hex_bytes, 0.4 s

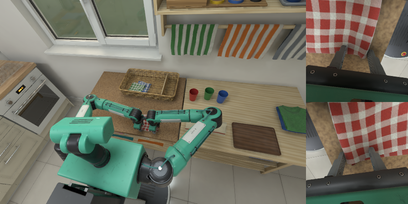R -97 1024 483, 0 100 4, 24 -4 97, 53. L -208 1025 505, 1 100 4, -24 4 -97, 49. Base. Camera 1038, -9 80 59, 99 11 0

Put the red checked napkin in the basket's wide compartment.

8078538037D68007FEA257FE7B38048167FC800AE0800800800
